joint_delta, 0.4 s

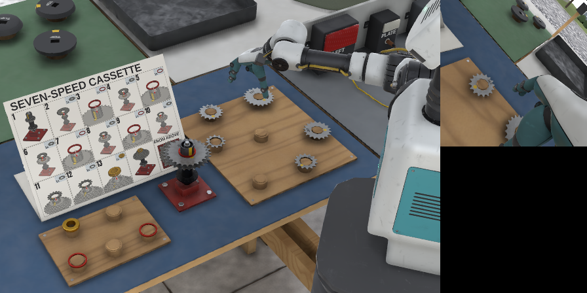R joints -1 61 84 46 -50 25, 435 -617 115, 2 0 -100, 91 -41 2, 96, tips 15 -11 123, 24 104 125, 6 106 125, -9 40 66, -21 39 60. Torso joints 430. Base. Camera 120 1005 1296, 18 -74 -65, -97 -26 3

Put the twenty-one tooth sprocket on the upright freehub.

R611421290434534456500t500500501i500501500m500500500r500500500l500500500 B500500500
